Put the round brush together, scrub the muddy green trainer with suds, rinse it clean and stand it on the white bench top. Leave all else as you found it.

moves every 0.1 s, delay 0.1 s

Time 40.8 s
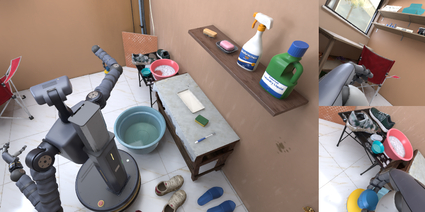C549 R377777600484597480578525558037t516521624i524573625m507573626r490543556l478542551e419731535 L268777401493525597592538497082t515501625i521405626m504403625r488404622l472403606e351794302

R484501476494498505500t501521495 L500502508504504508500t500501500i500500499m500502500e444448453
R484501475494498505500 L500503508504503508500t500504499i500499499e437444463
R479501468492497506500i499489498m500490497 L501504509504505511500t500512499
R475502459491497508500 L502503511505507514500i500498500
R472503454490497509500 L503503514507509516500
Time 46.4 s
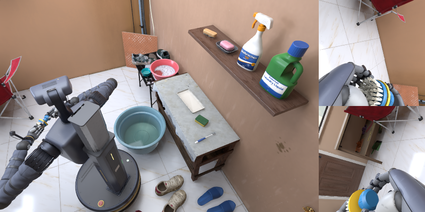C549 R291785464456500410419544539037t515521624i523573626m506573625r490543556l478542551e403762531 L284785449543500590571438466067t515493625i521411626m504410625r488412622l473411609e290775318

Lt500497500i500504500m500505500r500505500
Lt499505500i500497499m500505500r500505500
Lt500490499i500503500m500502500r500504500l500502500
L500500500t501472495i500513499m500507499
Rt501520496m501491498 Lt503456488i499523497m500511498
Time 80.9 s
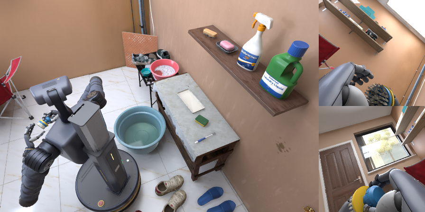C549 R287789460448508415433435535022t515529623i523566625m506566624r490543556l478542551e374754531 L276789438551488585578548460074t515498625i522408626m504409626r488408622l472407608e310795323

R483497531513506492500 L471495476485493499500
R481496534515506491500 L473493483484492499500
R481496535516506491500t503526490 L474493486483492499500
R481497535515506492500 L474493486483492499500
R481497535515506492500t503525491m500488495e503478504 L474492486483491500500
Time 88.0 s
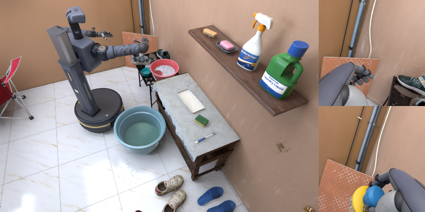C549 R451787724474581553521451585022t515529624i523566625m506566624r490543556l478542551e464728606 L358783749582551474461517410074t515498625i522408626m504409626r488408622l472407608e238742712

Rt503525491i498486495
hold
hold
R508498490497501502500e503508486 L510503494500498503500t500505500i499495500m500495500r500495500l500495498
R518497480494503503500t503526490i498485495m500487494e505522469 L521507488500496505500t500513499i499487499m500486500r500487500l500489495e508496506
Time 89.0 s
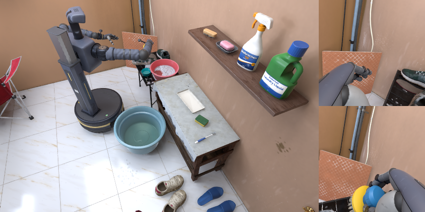C549 R467785705471586541535470589022t515529623i523566625m507566624r490543556l478542551e465733585 L377790739575564482469510406096t515512623i521396625m504394626r488394622l472398604e259741723

R532499461491514501500 L543514476500492511500e562503514
R527500465493516497500 L543514476499492511500e565501510
R522501470495517495500 L542514477499492511500e565500505
R518502473496518494500t502525491m500487494 L542515477500493511500e565503499
R517503474497518494500 L542514477500493510500e565503493
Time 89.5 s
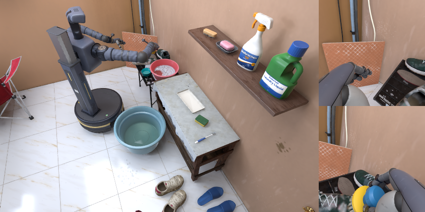C549 R483785686483592536558480579022t515529623i523566625m506566624r490543556l478542551e464729571 L399799727563577491481503402096t515512623i521396625m504394626r488393622l472398604e293742727

R517502475498518493500 L543514476500492510500
R517502476497517493500 L542513477500492510500
R517503476497517493500 L536512479499494509500e555505479
R517503476497518493500 L529509484499495507500
R517502476497518493500 L517505491500497504500
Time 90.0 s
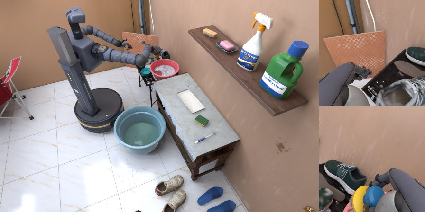C549 R493787673506594533578475558022t515529623i523566625m506566624r490543556l478542551e461731563 L420806715549587497493500400096t515512623i521396625m504394626r488393622l472398604e323745718

R516502477497517493500
R516507476497517494500
R517512476497517494500 L499500500500500500500
R516522478497516494500 L500500500
R514533481498514494500
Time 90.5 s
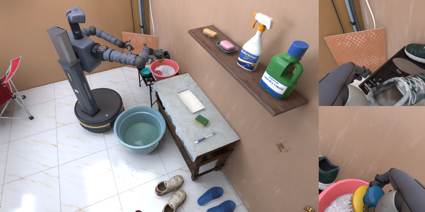C549 R503791659526594523589467532022t515529623i523566625m506566624r490543556l478542551e461732563 L422807714547588498495500400096t515512623i521396625m504394626r488393622l472398604e325746716

R509540488498509496500
R503543495499505498500
R500544498e504511519
R500544499e504509521
R500538500e503510519
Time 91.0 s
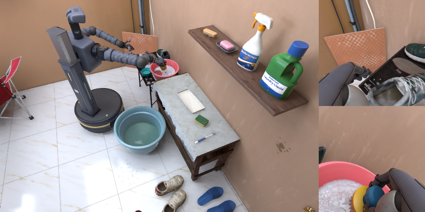C549 R506814655533593518590463522022t515529623i523566625m506566624r490543556l478542551e463738572 L423807714547588498495500400096t515512623i521396625m504394626r488393622l472398604e325745716

R499530500
R499517500
hold
R500499500
hold
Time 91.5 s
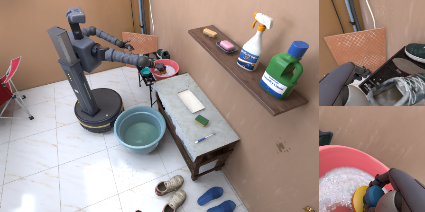C549 R506825655533593518590463522022t515529623i523566625m506566624r490543556l478542551e464741576 L423807714547588498495500400096t515512623i521396625m504394626r488393622l472398604e325746716

hold
hold
R501499504 L507511500500499500500
R504499508 L514523500500498500500
R511500505 L517530500500498500500e517516484
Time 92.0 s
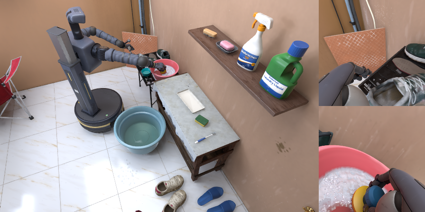C549 R506824656533593518590463522022t515529623i523566625m506566624r490543556l478542551e464741578 L424810714547588498496500400096t515512623i521396625m504394626r488393622l472398604e328749714

R514500496 L516529500e515521483
R507499486 L515528499e510529481
R496499481 L514526499e507534479
R486499486 L511522500e505529481
R481500494 L508517500e504522484
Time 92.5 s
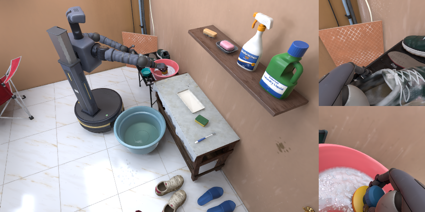C549 R509824651533593517590463522022t515529623i523566625m506566624r490543556l478542551e463740573 L433825714547589499497500400096t515512623i521395625m504394626r488393622l472398604e334763704

R485500506 L505510499i500499500e504513490
R493500514 L502504499
R502499513
R508499506 Li499500500
R507499501
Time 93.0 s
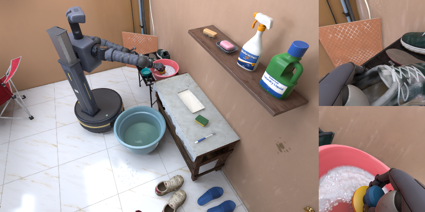C549 R505825655533593517590463522022t515529623i523566625m506566624r490543556l478542551e464741576 L435829714547588499497500400096t515512623i521394624m504394626r488393622l472398604e334766702

hold
Li500501500
hold
hold
hold
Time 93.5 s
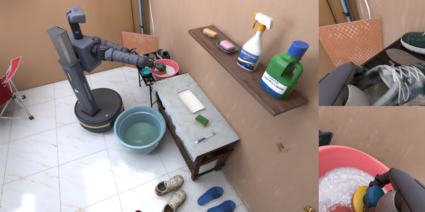C549 R506824655533593518590463522022t515529623i523566625m506566624r490543556l478542551e464741576 L435829714547588499497500400096t515512623i521395624m504394626r488393622l472398604e334766702

hold
hold
hold
R500486500 Lt500495502i500510502m500505500r500505500l500505503
R500471500
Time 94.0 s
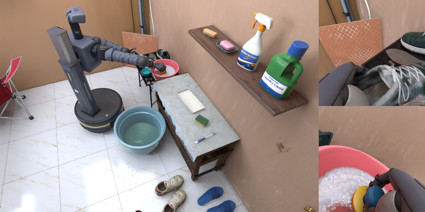C549 R506824655533593517590464522022t515529623i523566625m506566624r490543556l478542551e464740575 L435829714547588499497500400096t515512623i521395624m504394626r488394622l472398604e334766702

R500457500 Li500508501l500505502
R499450501 Lt500495501i500504500m500504500r500504500l500505502
R498447504499499501500 Lt499496500i500499500m500504500r500504500l500505502
R496450510499498503500 Lt500496500i500498500m500504500l499506501
R491462524498497506500 Lt500497500m500504500r500504500l499505501
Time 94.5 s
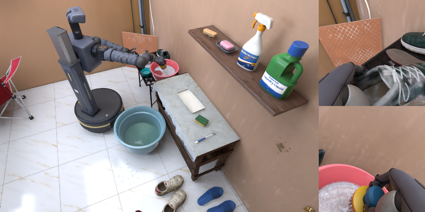C549 R506800656532593517591465523022t515529623i523566625m506566624r490543556l478542551e462733567 L435829714547588499497500400086t515504625i521403626m504402626r488401622l473410609e334766702

R486477538496495508500e507493526 Lt500497500m500504500r500504500l500503500
R482490547495494510500e508494538 Lt500496500m500505500r500504500l500497499
R481498549496494511500e507495544 Lm500505500r500504500l500494498
R481502549496494511500 Lt500502500m500505500r500504500
R481502549496493511500 Lt500493501i500504501m500502500l499494498
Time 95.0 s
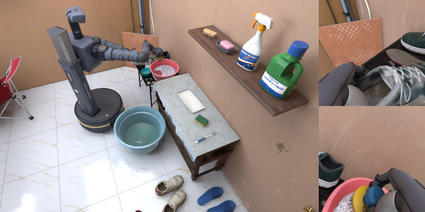C549 R497792677514598513593482533022t515529623i523566625m506566624r490543556l478542551e466731586 L435829714547588499497500400081t515500625i521402625m504407625r488407622l473414610e334766702

R480502549496493511500 Lt501474500i500514502m500506500
R481503549495494511500 L499500500t502455495i500523501m500510499
R481503549495494511500 Lt502453492i500522500m500514498r500507500
R481502548496494511500i498486496e489499550 Lt502456492i499523500m500515498l499498500
R483502541497495509500 Lt502457491i499523499m500516498r500508500l500501500
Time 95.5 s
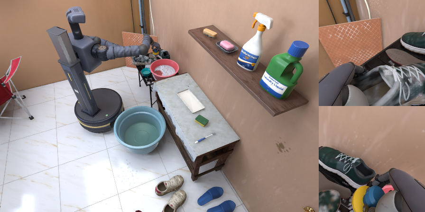C549 R486794703492600504589505545022t515529623i523566625m506566624r490543556l478542551e462731612 L434829714547588499497500400071t516494625i521408626m504408625r488409622l473411609e334766702

R487501532497496507500 Li499523499r500508500
R493501518 Lr500508500l500499500
R498499506500499501500t501523492i498486496m499487495
hold
hold
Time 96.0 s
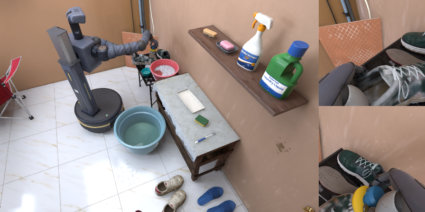C549 R481795714483599500586515549022t515529623i523566625m506566624r490543556l478542551e459732622 L434829714547588499497500400067t516492625i521409626m504409625r488411622l472410609e334766702

Rt502522493i498487496m500488495 Lr500508500l500502501
R500501500
R501510500
R502523500
R502537499
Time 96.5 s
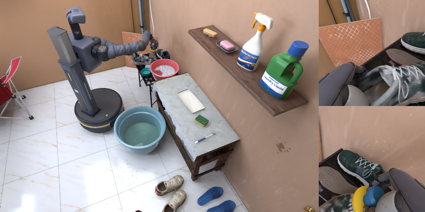C549 R481798714483599500586514549022t515529623i523566625m506567624r490543556l478542551e459734622 L434829714547588499497500400067t516492625i520409626m504409625r487411622l473412610e334766702

R503544500t502524492i498486496m500487495e495519507
R501538500e495516508
R499525500e496511504
R498515500e497507501
R500509499
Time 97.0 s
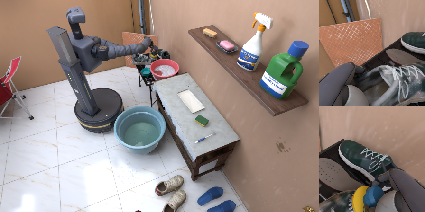C549 R482816714483599500586515549022t515529624i523565625m507566624r490543556l478542551e456742625 L434829714547588499497500400067t516492625i520409626m504410625r487411622l473413610e334766702

R507506499
R515505499 Lt500460491
R514504499t503522493i498487496m499488495
R504501500
R485497501
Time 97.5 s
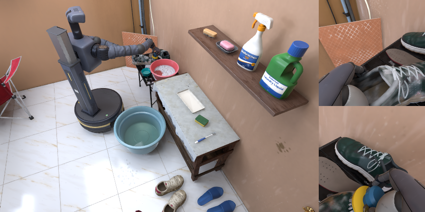C549 R486819714483599500586515549022t515529624i523565625m506566624r490543556l478542551e455743626 L434829714547588499497500400067t515492625i520409626m504410625r487411622l473413610e334766701

R469493501t502523492
R472494501
hold
R512504500t503524491i498486495m500487494
R529508500t503525491i498485495
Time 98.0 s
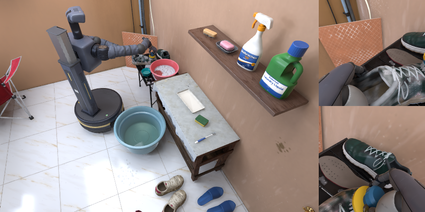C549 R478816714484599501586514549022t515529623i523566625m506566624r490543556l478542551e456742625 L434829714547588499497500400067t514492625i520410626m504410625r487411622l473413610e334766702

R528508498 L501500500
R512503499t502527490m500486494
R487497501e502494497
R468493501e505490495
R471494501t503526491
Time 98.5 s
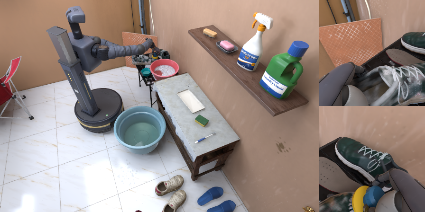C549 R482818714483599501586515549022t515529623i523565625m506566624r490543556l478542551e456742625 L434829714547588499497500400067t514492625i520410626m504410625r487411622l473413610e334766702

R489498500
R512504500
R529508499t503524491m499487494
R529508498
R512503499
